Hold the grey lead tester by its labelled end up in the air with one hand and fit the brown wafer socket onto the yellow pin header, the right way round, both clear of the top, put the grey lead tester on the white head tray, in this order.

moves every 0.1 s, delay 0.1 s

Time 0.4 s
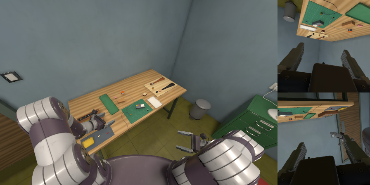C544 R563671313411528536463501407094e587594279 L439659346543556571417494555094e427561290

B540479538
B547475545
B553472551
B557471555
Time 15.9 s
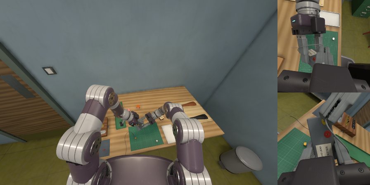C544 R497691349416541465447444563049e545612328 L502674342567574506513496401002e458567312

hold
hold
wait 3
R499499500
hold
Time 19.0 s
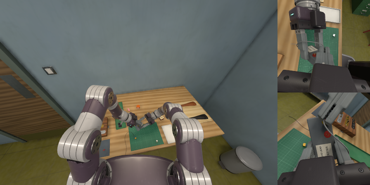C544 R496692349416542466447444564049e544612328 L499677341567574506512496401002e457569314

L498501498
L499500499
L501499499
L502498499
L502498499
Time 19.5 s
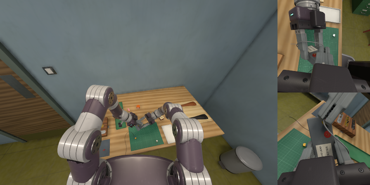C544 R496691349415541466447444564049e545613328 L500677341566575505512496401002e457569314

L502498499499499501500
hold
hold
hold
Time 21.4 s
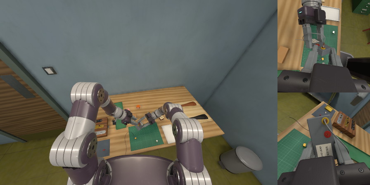C544 R497691349415540465447444564049e545613328 L488665340566575506513496401030e451560308

R507480498494514497500 L473482499
R511473497490520496500 L484490498
R513470497488524495500
R515472498487526494500
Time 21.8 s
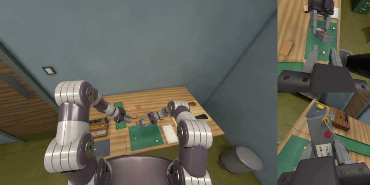C544 R500684348411541479459452577049e549602324 L479659340566575506513496401030e445555303

R516474497487527494500
R515477497487527494500
R515479497487527494500
R516481497486527494500
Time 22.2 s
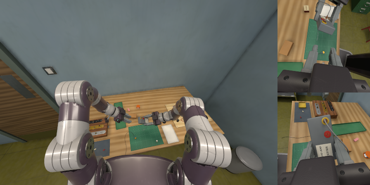C544 R506673348413548507492471595049e552584313 L479659340566575505513496401030e444555304

R517483497487526494500
R517485497487526494500
R518487496487527494500
R518488496487527494500
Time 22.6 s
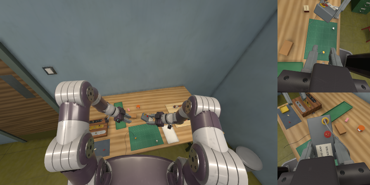C544 R514666347425559530530489595049e552569301 L479659340566575505513496401030e444555304

R518490496487527494500
R518491495487527494500
R518493494487527494500
R519495494487527493500
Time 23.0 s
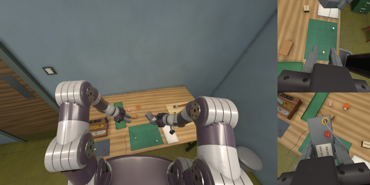C544 R523661344450574545569503572049e548558289 L479659340566575505513496401030e444555304

R519497494487527493500
R519498493487527493500
R519500492487527493500
R519503492487528494500
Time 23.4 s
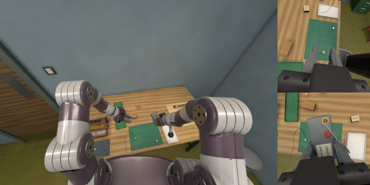C544 R531661341476586545593506537049e544551283 L479659340566575505513496401030e444555304

R519505493488527494500
R516507493490522494500
R512507494492517495500
R506503497495510497500 L500499499
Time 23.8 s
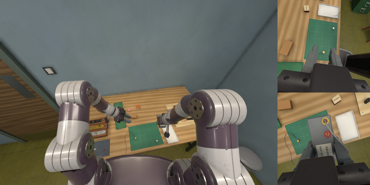C544 R539664338498594534600502501049e542548286 L479659340566575505513496401030e444555304

hold
hold
R500499499
hold
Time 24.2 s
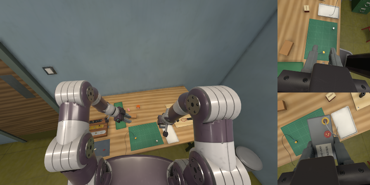C544 R540664338502595531600500495049e541548289 L479659340566575505513496401030e444555304

hold
hold
hold
hold
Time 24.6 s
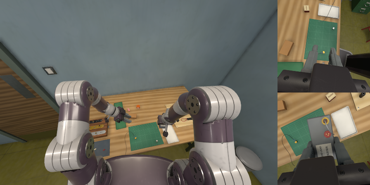C544 R540664338502595531600500495049e541548289 L479659340566575505513496401030e444555304

hold
hold
hold
hold
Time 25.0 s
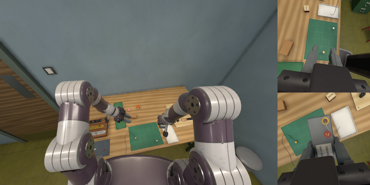C544 R540664338502595531600500495049e541548289 L479659340566575505513496401030e444555304

hold
hold
hold
hold
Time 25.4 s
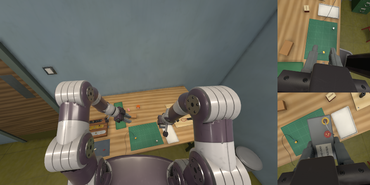C544 R540664338502595531600500495049e541548289 L479659340566575505513496401030e444555304

hold
hold
hold
hold
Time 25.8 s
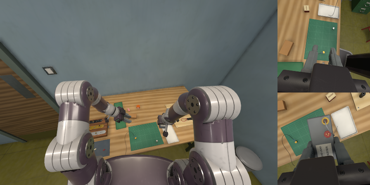C544 R540664338502595531600500495049e541548289 L479659340566575505513496401030e444555304

hold
hold
hold
hold
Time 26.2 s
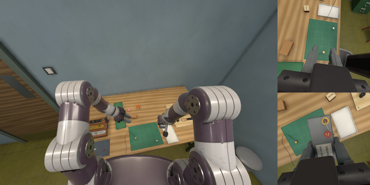C544 R540664338502595531600500495049e541548289 L479659340566575505513496401030e444555304

hold
hold
hold
hold
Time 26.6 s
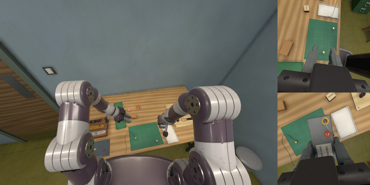C544 R540664338502595531600500495049e541548289 L479659340566575505513496401030e444555304

hold
hold
hold
hold
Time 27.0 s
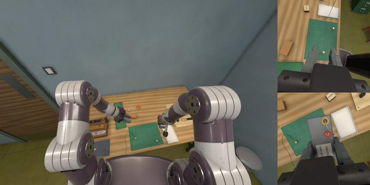C544 R540664338502595531600500495049e541548289 L479659340566575505513496401030e444555304

hold
hold
hold
hold
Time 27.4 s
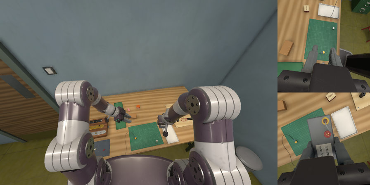C544 R540664338502595531600500495049e541548289 L479659340566575505513496401030e444555304

hold
hold
hold
hold
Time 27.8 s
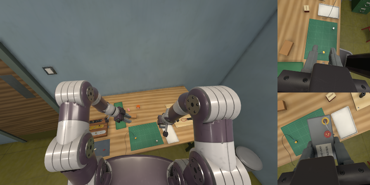C544 R540664338502595531600500495049e541548289 L479659340566575505513496401030e444555304

hold
hold
hold
hold
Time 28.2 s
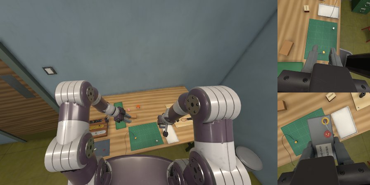C544 R540664338502595531600500495049e541548289 L479659340566575505513496401030e444555304

hold
hold
hold
hold
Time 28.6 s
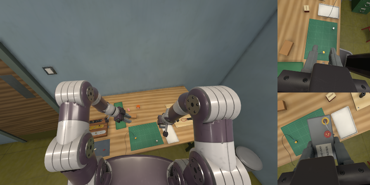C544 R540664338502595531600500495049e541548289 L479659340566575505513496401030e444555304

hold
hold
hold
hold
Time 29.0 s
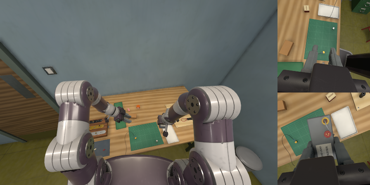C544 R540664338502595531600500495049e541548289 L479659340566575505513496401030e444555304

hold
hold
hold
hold
